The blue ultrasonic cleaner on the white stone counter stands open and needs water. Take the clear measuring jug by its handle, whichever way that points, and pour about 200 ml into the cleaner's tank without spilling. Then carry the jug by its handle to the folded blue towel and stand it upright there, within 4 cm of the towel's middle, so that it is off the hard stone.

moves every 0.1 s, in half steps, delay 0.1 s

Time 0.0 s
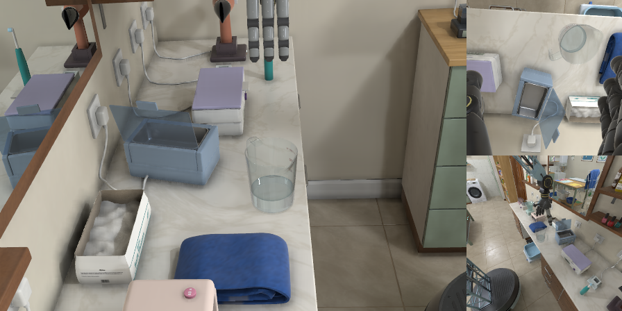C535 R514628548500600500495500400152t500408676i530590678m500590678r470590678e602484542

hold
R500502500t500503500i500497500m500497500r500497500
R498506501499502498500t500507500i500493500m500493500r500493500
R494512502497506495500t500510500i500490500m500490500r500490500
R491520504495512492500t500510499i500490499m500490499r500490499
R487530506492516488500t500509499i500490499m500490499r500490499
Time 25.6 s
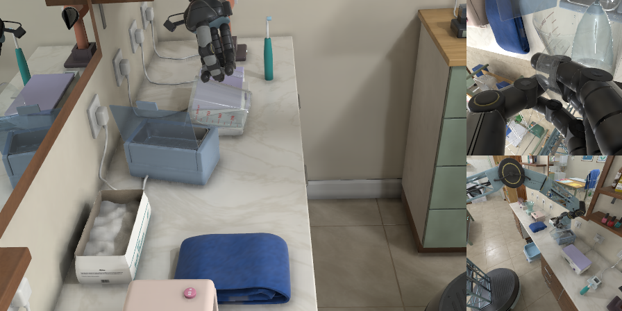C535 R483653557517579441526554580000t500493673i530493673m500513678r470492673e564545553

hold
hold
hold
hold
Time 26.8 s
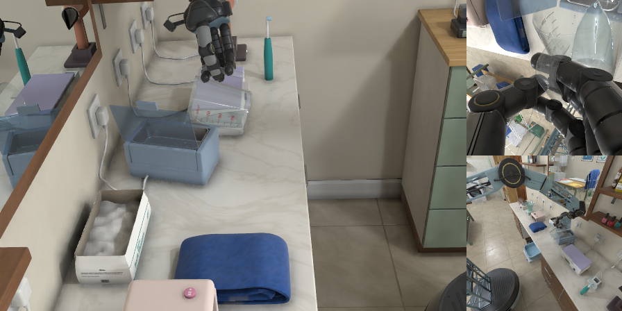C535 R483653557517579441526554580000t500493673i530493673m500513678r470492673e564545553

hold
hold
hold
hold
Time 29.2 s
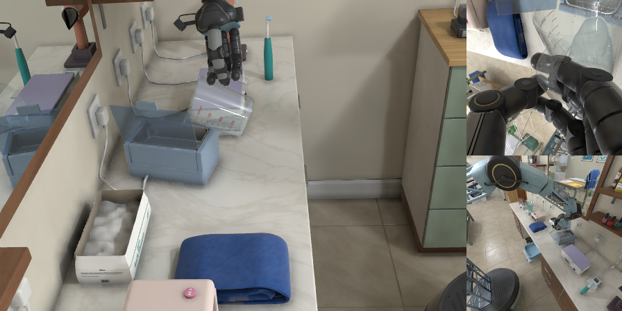C535 R487656556506581441519557580000t500494673i530493673m500512677r470491673e577538576

R543518496503502534500
R547520496503502534500
R548520493503502534500e565468563
R548518490503502534500e572484578
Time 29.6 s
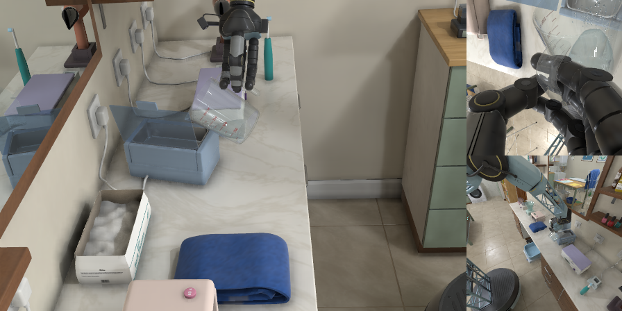C535 R495661555486581443507558581000t500494673i530493673m500512677r470491673e587526585

R548516490502502532500e576498584
R548516486502502532500e577510586
R548516478501500535500e579524589
R547514470501500535500e582548597
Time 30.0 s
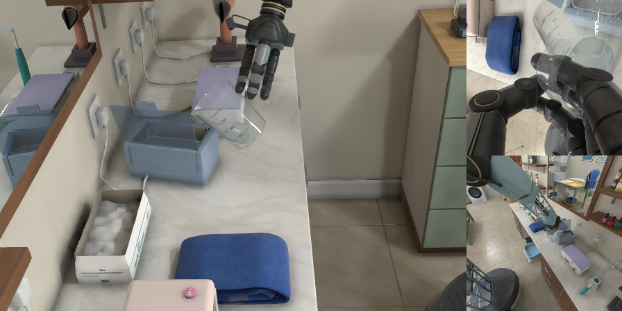C535 R504664552468577445494557582000t500494673i530493673m500512677r470491673e602525600

R547512465501502535500
R544512457502502532500
R542510451502502532500
R535510444502502532500
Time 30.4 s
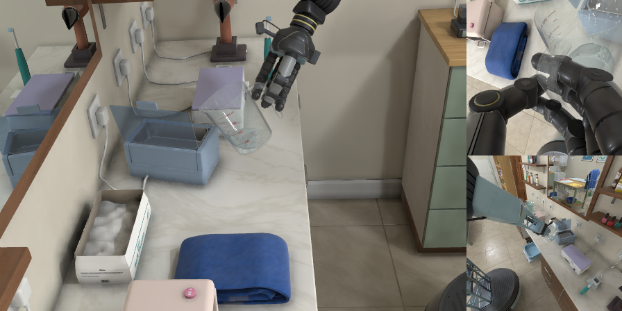C535 R513667544451569446482552583000t500494673i530494674m500512677r470490673e618536619

R529510438501504531500
R521512429501504531500e555648555
R514512419501504528500e534650535
R505512409500504526500e511648517
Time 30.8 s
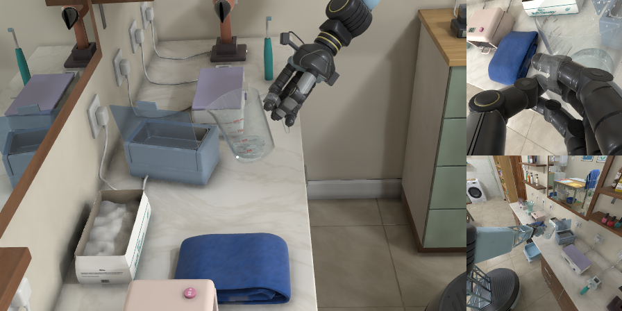C535 R518669531437558449474547585000t500494673i530494674m500512677r470490673e631561633

R498512401501504523500
R491514394501504523500
R486516390502506522500t500517490i500498499m500478489r500505502
R488516389503506519500
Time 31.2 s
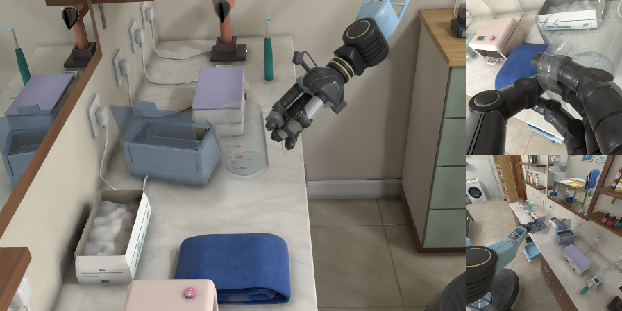C535 R517671512427548451470541586000t500494673i530494674m500512677r470490673e629588633

R487516387502506518500
R488518386501506516500
R489520388501506513500e431592430
R491518394501506509500e408538424
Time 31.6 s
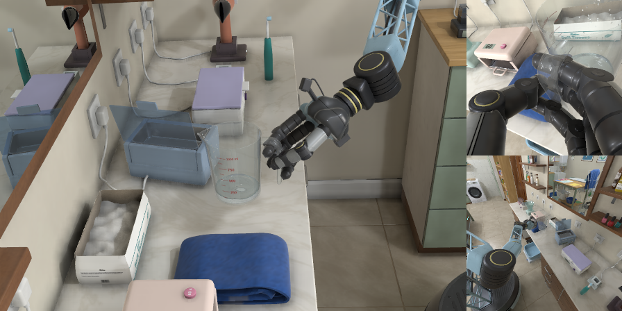C535 R514673490420540455469537588000t500494673i530495674m500512677r470490672e618611623

R491518398502506506500e390496419
R492518403e386474412
R493518404502504503500e405496412
R493514416501504502500t500516491i500496498r500505503e433520422
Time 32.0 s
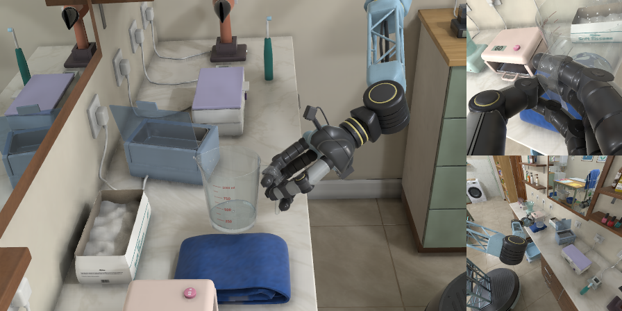C535 R512677470418538458471535589000t500494673i530495674m500512677r470490672e598614607

R498512430500504500500e454528437
R497508452e467516452
R500504467501502502500e470498465
R501502483e479490478
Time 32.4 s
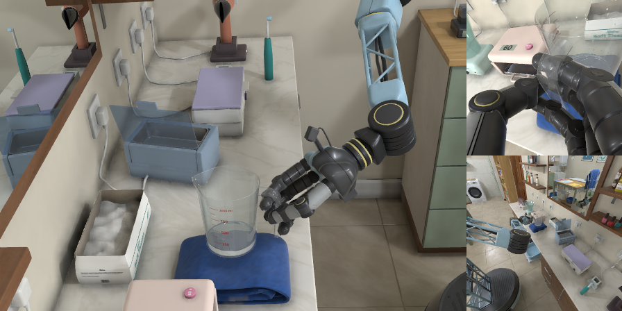C535 R511679457417538460473536589000t500494673i530494674m500512677r470490673e587617594

R500500493e490496488
Re498498497
hold
hold
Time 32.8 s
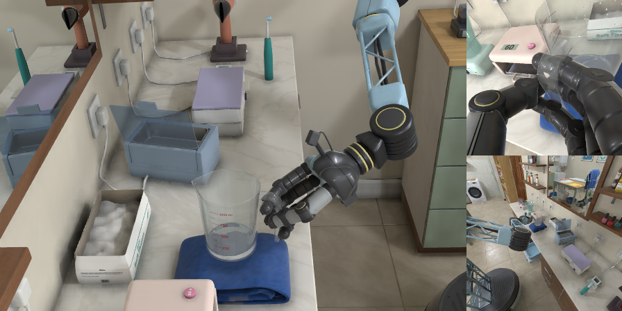C535 R511680455416538460473535590000t500494673i530494674m500512677r470490673e584616591

hold
hold
hold
hold
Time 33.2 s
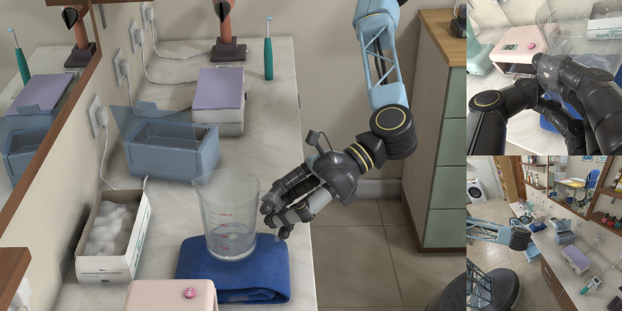C535 R511680455416538460473535590000t500494673i530494674m500512677r470490673e584616591

hold
hold
hold
hold
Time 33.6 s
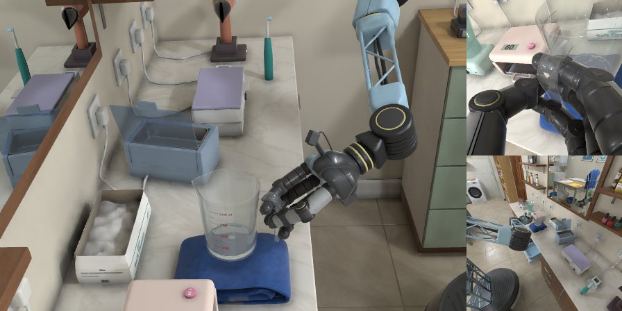C535 R511680455416538460473535590000t500494673i530494674m500512677r470490673e584616591

Ri500496498r500506503
hold
hold
hold
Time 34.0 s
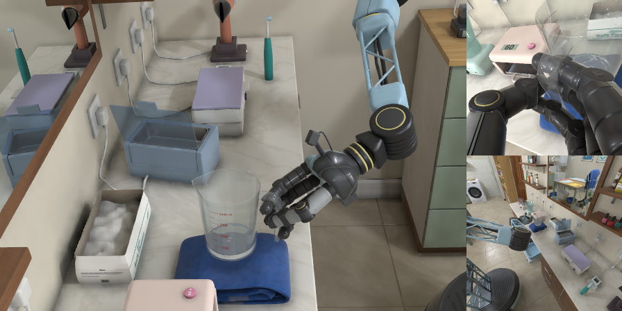C535 R511680455416538460473535590000t500494673i530494674m500512677r470491673e584616591

hold
hold
hold
hold
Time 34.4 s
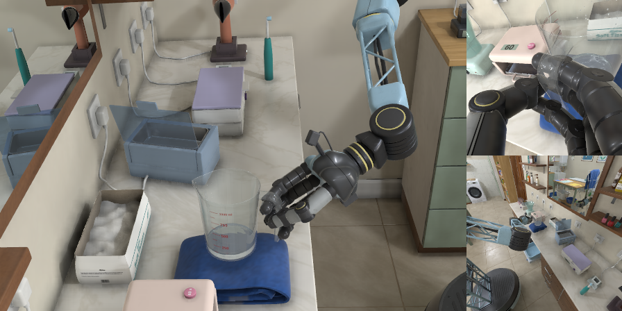C535 R511680455416538460473535590000t500494673i530494674m500512677r470491673e584616591

hold
hold
hold
hold
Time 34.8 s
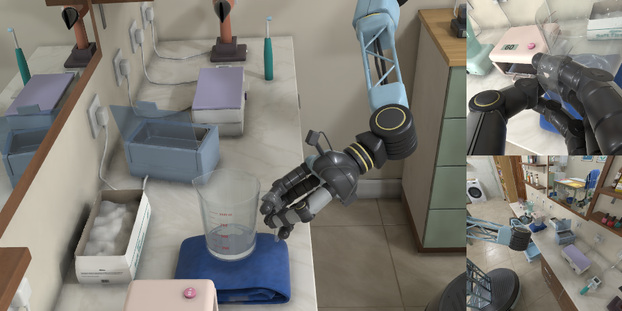C535 R511680455416538460473535590000t500494673i530494674m500512677r470491673e584616591

Rr500506504
hold
Rr500506503
hold
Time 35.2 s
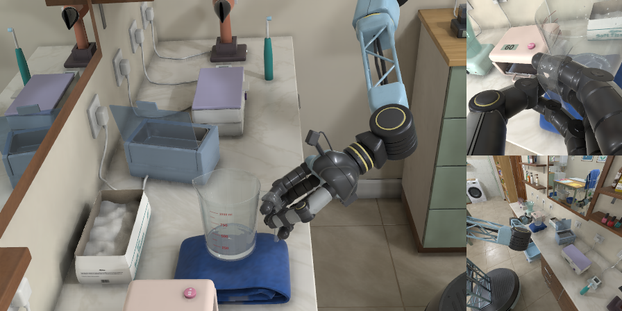C535 R511680455416538460473535590000t500494673i530494674m500512677r470491674e584616591

hold
hold
hold
hold
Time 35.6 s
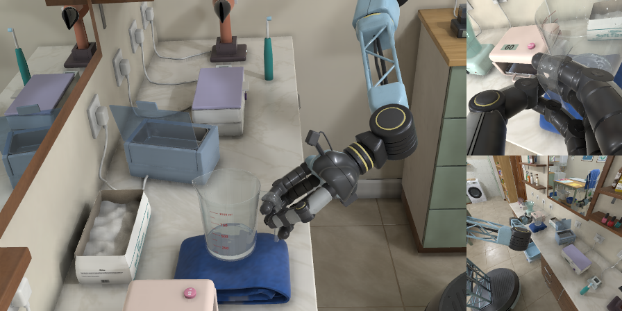C535 R511680455416538460473535590000t500494673i530494674m500512677r470491673e584616591

hold
hold
R500502500
R499506498503500501500
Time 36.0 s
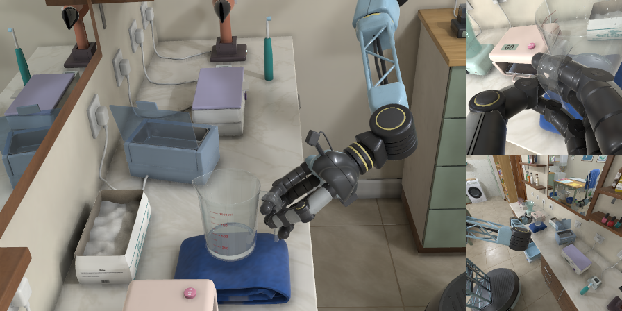C535 R511680455416538460473535590000t500494673i530494674m500512677r470491673e584616591

R500512496505500497500
R498516494506500494500
R498520494506500494500
R500522496505500497500
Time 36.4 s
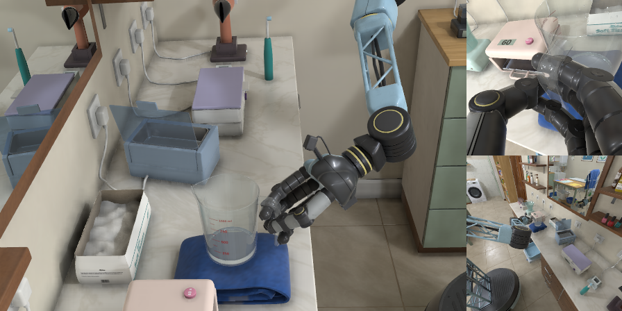C535 R510683454418541461474534591000t500494673i530494674m500512677r470491673e583615590

R499518498
R500514500502500499500
R500510500
R500510500r500505502
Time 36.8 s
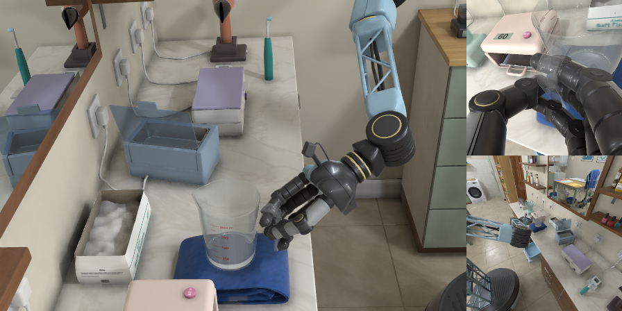C535 R510686454418543462475533591000t500494672i530492673m500512677r470492673e581615588

R500506500m500485495r500502501
hold
hold
R498500501499500498500
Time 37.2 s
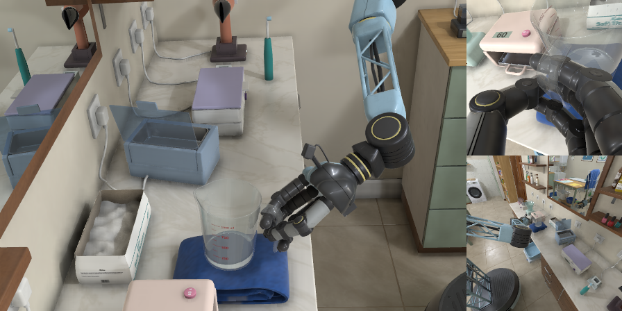C535 R510687454418543462475533591000t500495672i530492673m500513678r470492674e581615587

R496498500500500496500
R492494503499500491500
R491492501498500489500i500499500
R491492501499500491500
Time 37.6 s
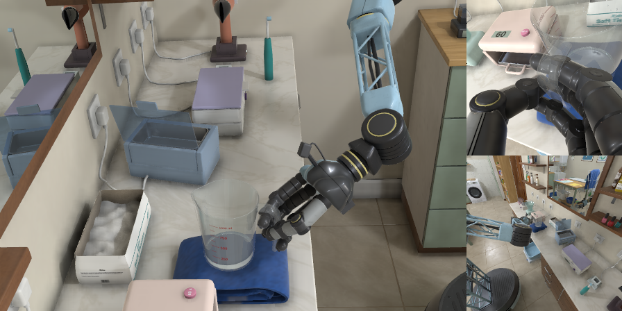C535 R509686454420547462476534591000t500496672i530492673m500513678r470492674e581613588

R493494500500500493500r500501500
hold
Rr500501501
hold
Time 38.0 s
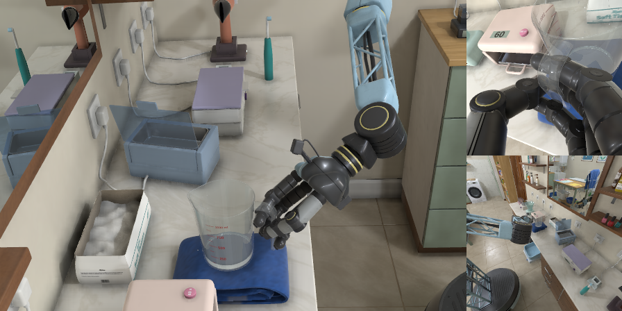C535 R508686454422550462478536591000t500496672i530493673m500513678r470492673e579609587

hold
Rt500484503i500510505m500506499r500507500
Rt500483504i500513506
Rt500482504i500515506m500507499
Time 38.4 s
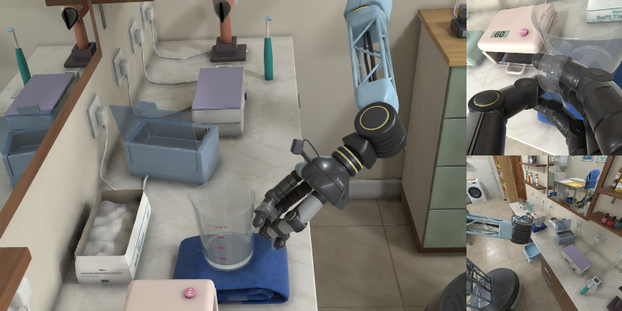C535 R508686454422550462478535591001t500491673i530497676m500515677r470493672e579609587

Rt500482503i500506504m500507499r500507500
Rt500482502i500500502m500507499r500507500
Rt500482501i500494500m500508499r500507500
Rt500482500i500494500m500510500r500507500
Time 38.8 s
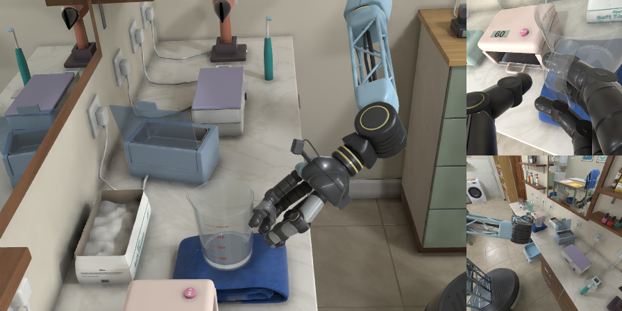C535 R508686454422550462478535591032t500469677i530505681m500524677r470499671e579609587

Rt500483499i500498500m500512501r500505499
Rt500486499i500501500m500500502r500493495
R500498500i500503499r500488492
Rr500488493
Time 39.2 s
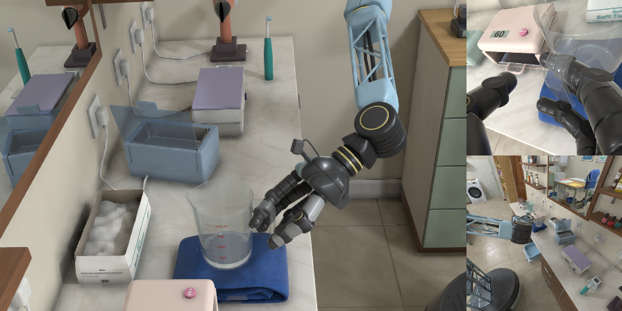C535 R508686454422550462478535591058t500451676i530503681m500532678r470499668e579609587

R500500500499500498500i500505500r500497499
Ri500505500r500503503
Rt500499500i500505500r500505504
R501500502i500505499
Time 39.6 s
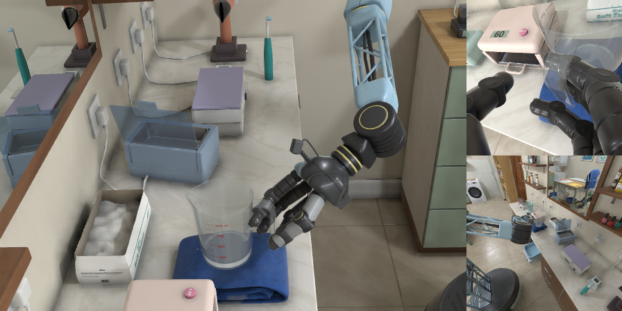C535 R508686454423550461478536591057t500448676i530508680m500529678r470493666e579609588

R500502504i500507500r500502501
R502504511i500507499
R504504517i500505499
R506504524i500501498m500500499
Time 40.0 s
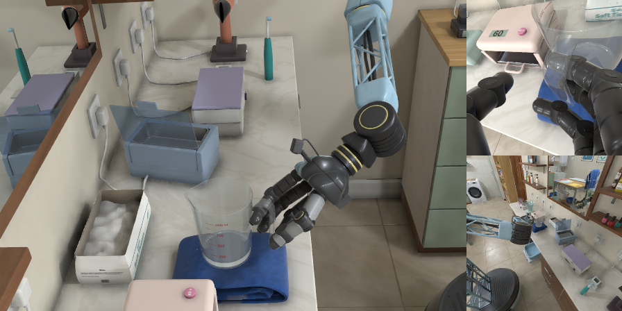C535 R509686456423550461478536591058t500448676i530512678m500529678r470496667e580609588

R506502532i500497498
R508502535i500494499
R511500536i500493501
R517496537i500493500m500499500
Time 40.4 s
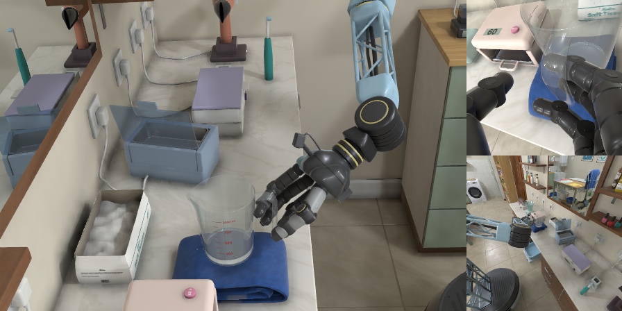C535 R510687462423550461478536591058t500448676i530507675m500529678r470496667e583608593

R523492535i500496501
R524492530
R519494519i500508502
R511498510i500507501m500499501
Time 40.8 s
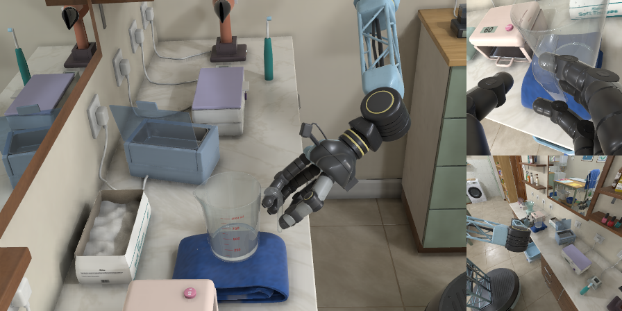C535 R514685468423550461478536591058t500448676i530502677m500529678r470496667e588606599

hold
R503500501i500501500
Rm500499500
Rm500499499
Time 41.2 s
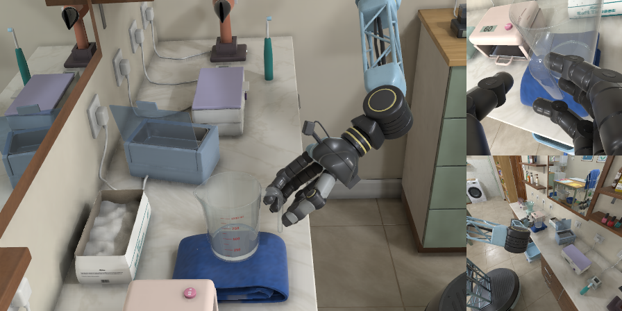C535 R515685469423550461478536591057t500448676i530508677m500528679r470496667e589606601

Rt500515500i500520501m500507499r500526509
R503498501t500511500i500528501m500513499r500537511
R509494503t500505499i500523500m500515499r500540508
R517488508t500496500i500521500m500512500r500529503
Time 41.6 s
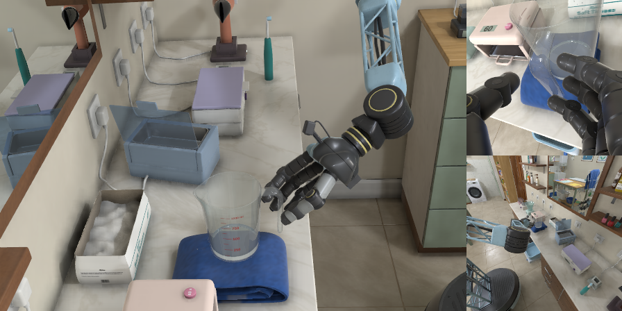C535 R516685469423550461478536591057t500457676i530528679m500537678r470523677e589606601

R522484512t500491500i500518500m500510500r500522501
R530480516t500489500i500517500m500510500r500515500
R538476518t500488500i500514500m500511500r500512500e524494525
R544472519t500488500i500512500m500511500r500511500e526490529
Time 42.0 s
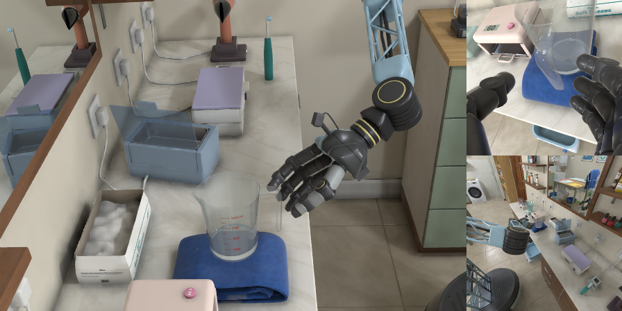C535 R521682472423550462478536591079t500448676i530549678m500550678r470550678e591604604

R544472519t500489500i500511500m500510500r500510500
R545470521
R545472521
R544472519
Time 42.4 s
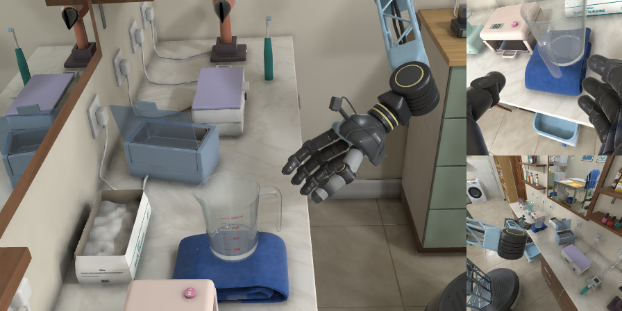C535 R530676476423550461478536591101t500437676i530561679m500561678r470561678e596601610

R541474519
R534478516
R528482513r500501500
R518486510
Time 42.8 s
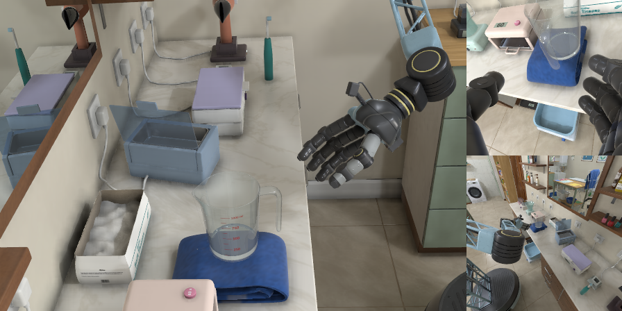C535 R538671480423550461478536591102t500436676i530562678m500562678r470562678e601597615

R510492505
R506496501
hold
hold
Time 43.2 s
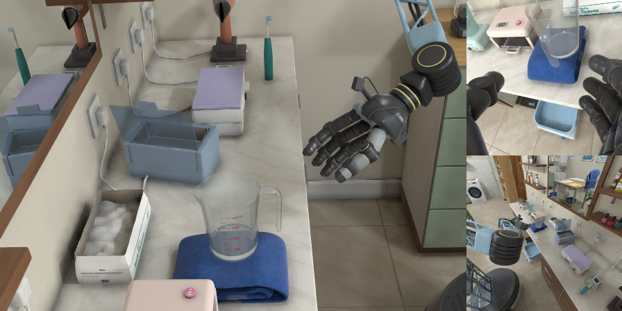C535 R540669481423550461478536591102t500436676i530562678m500562678r470562678e603595616

hold
hold
hold
hold
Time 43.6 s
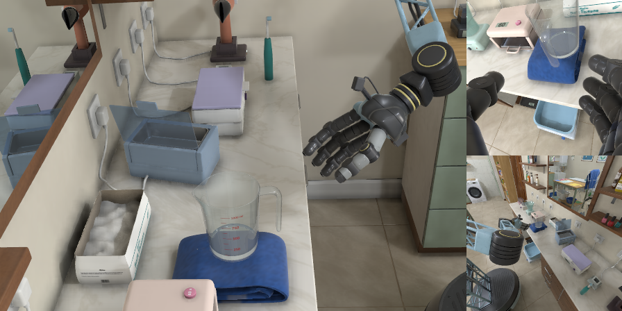C535 R540669481423550461478536591102t500436676i530562678m500562678r470562678e603595616

hold
hold
hold
hold
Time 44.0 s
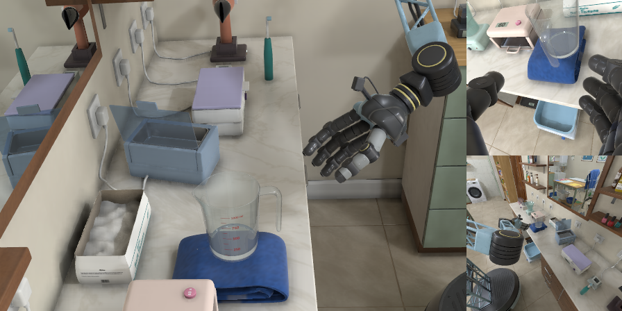C535 R540669481423550461478536591102t500436676i530562678m500562678r470562678e603595616

hold
hold
hold
hold
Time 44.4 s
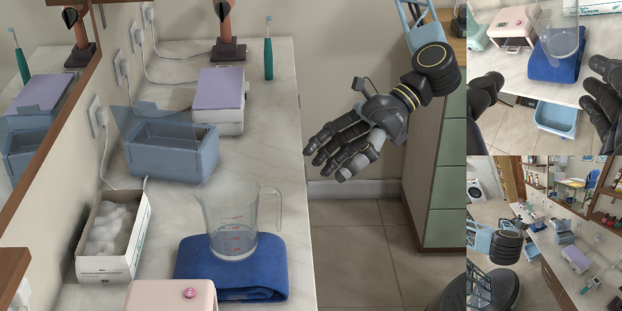C535 R540669481423550461478536591102t500436676i530562678m500562678r470562678e603595616

hold
hold
hold
hold
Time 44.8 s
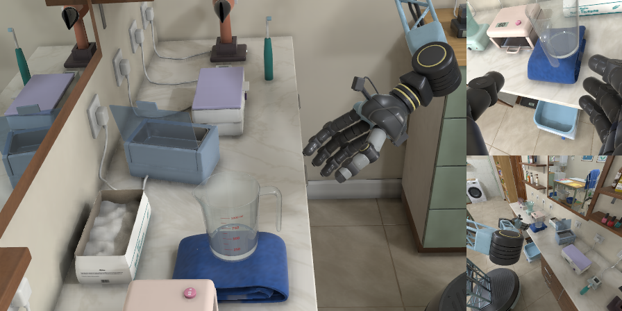C535 R540669481423550461478536591102t500436676i530562678m500562678r470562678e603595616

done
